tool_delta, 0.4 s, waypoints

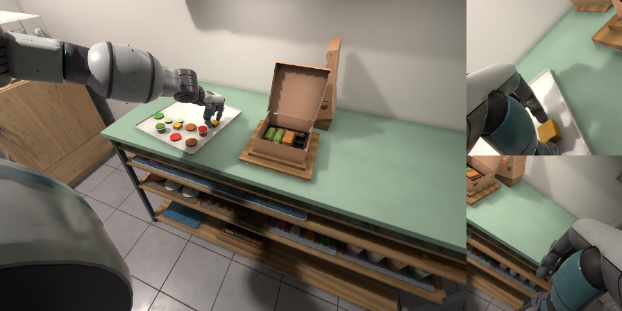R 433 247 7, 0 100 1, 37 -1 93, 22, tips 21 36 153, 30 80 154, 6 79 154. L -81 512 747, -5 99 15, -55 10 -83, 19, tips 20 -29 153, 23 -83 155, 9 -54 93. Base. Head 44 44. Camera 539, 0 69 72, 100 0 0

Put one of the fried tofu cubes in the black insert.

R500501500t500500500m500500500 L499500503501500500481t501496500i501507500m500500500 B500500500 E500500
